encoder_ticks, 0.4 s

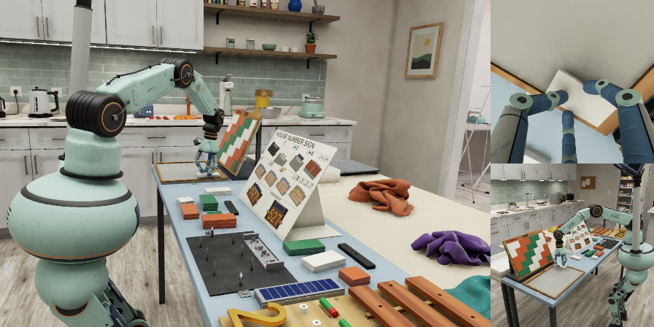R joints -41 60 61 2 59 45, 440 439 841, -13 2 -99, 99 -8 -13, 33, tips 0 -15 142, 28 9 146, -28 8 146. Torso joints 290. Base. Camera -66 -1098 1232, 41 89 -21, 91 -41 3
1580,2727,2743,2066,2717,2560,33,0,-15,142,28,9,146,-28,8,146,290,0,0,2048

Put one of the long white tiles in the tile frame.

1586,2734,2743,2066,2710,2554,18,0,-15,142,9,5,139,-9,5,139,290,0,0,2048
